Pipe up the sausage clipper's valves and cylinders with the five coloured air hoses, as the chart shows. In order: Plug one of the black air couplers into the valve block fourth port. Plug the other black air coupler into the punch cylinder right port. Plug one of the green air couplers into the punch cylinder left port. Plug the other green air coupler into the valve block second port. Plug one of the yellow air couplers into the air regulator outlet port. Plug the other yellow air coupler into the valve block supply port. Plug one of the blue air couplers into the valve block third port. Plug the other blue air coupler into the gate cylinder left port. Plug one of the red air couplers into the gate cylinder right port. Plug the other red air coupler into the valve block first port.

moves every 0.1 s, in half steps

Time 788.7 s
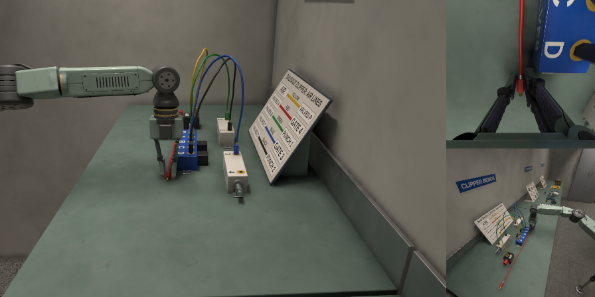C523 R467610472501600491600500509016e378553459

hold
hold
hold
hold
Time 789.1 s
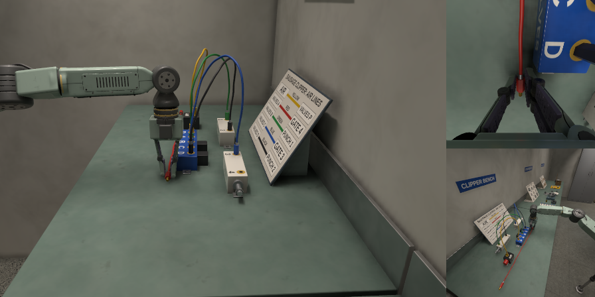C523 R467610472501600491600500509015e378553459

hold
R500496500
R500484500
R500468500
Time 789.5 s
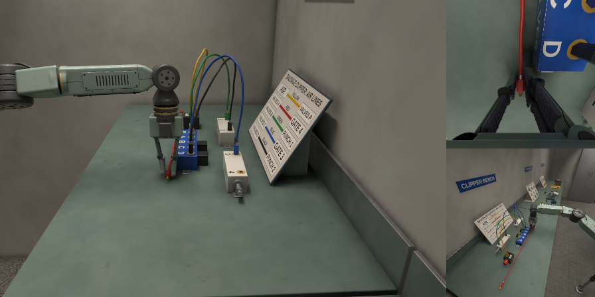C523 R467608472501600491600500509015e378552459

R500450500
R500442500
R500446500
R500460500
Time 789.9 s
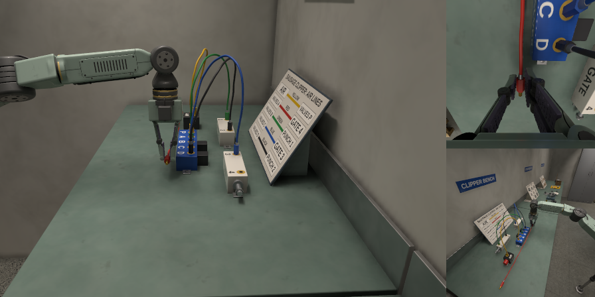C523 R467597472501600491600500509015e378549462

R500478500
hold
hold
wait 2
R500488500510504497500
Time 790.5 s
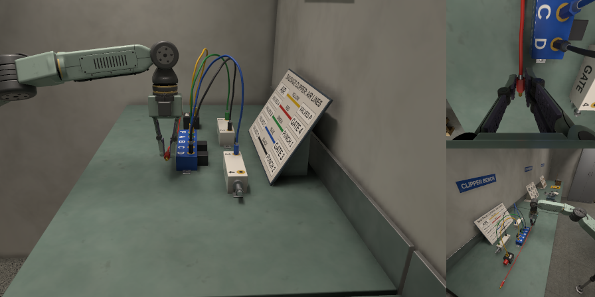C523 R467595472501600491600500509015e378548463

R502476499522506494500
R505476497537510489500
R509486496549514486500
R514492491553518481500
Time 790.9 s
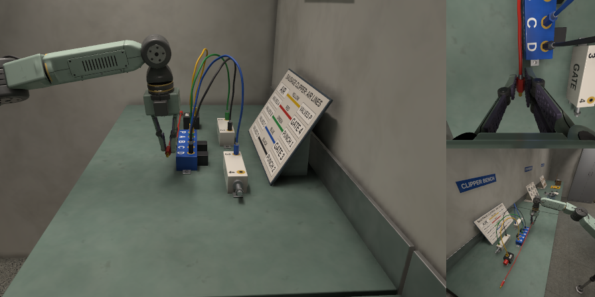C523 R468591472508599515600492501015e375550456

R517496490552518479500
R522498490550522476500
R525500488548524475500
R527498483546526471500
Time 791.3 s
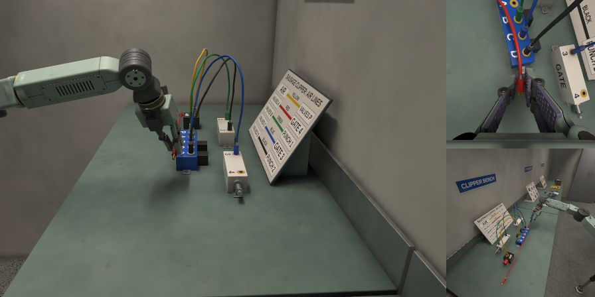C523 R472591470528584546596479480015e367558442

R531498481545528469500e441554433
R533498480542532467500
R534498479539534466500
R533494477535532466500
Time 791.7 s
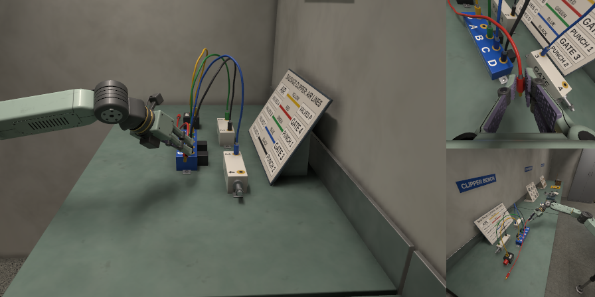C523 R479590465556558559582469452015e356570429

R535494476532534465500
R538494477528534466500
R537492480525534468500
R537492480520532468500
